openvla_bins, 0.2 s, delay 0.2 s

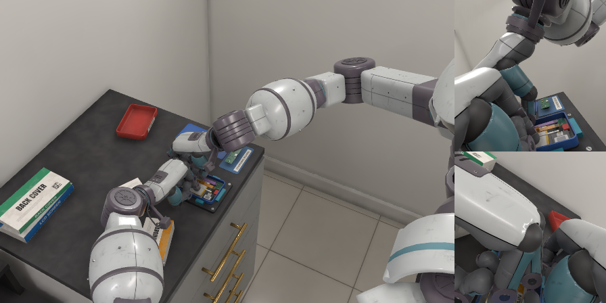R -105 55 1303, -6 65 76, -82 -46 33, 7, tips 24 39 133, 26 77 135, 8 54 93. L -89 95 1258, 44 30 84, -28 94 -19, 0, tips 29 -54 100, 26 -60 153, 9 -54 93. Base. Camera 1911, 0 -68 -73

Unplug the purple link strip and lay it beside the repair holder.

128 128 128 128 128 128 9 128 131 128 128 125 128 128 128 128 128 128 128 128 128 128 0 128 128 128 127 126 129 128 128 128 128 128 128
